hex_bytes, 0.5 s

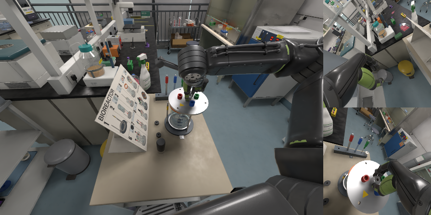R 116 323 377, 2 100 2, 49 -3 87, 18, tips 15 31 124, 24 64 126, 6 65 126, -10 43 56, -22 42 51. L -476 157 207, -1 100 0, 25 0 -97, 32, tips 15 -23 124, 21 -71 125, 4 -70 125, -12 -71 121, -27 -72 109. Base. Head -15 46. Camera 582, 0 72 69, 100 0 0

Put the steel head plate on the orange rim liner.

87387980380D7CAAA4F778008008008008008008008008008008008008008008007FC800801800800800AA8800800800800800800800800800800800800800800800800800800800800
